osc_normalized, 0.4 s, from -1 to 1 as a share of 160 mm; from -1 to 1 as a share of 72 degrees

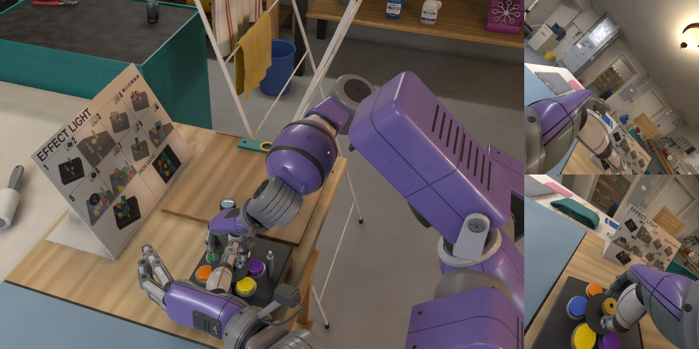R 528 27 136, -1 0 -100, 95 -30 -1, 34, tips 14 22 124, 24 71 125, 6 71 125, -10 41 61. L 482 253 404, 47 -88 -8, -88 -47 -4, 96, tips 15 12 123, 21 -106 124, 4 -106 125, -13 -107 122. Base. Camera 210 722 986, 26 -72 -64, -94 -33 -1

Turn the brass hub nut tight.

[-0.003, 0.000, -0.003, 0.002, -0.002, 0.603, 0.28, 0.000, 0.000, 0.000, 0.000, 0.000, 0.000, 0.000, 0.000, 0.000, 0.000, 0.002, 0.016, 0.000, 0.000, 0.000, 0.000, 0.000, 0.000, -1.00, 0.000, 0.000, 0.000, 0.000, 0.000, 0.000, 0.000, 0.000, 0.000, 0.000, 0.000, 0.000, 0.000, 0.000, 0.000]
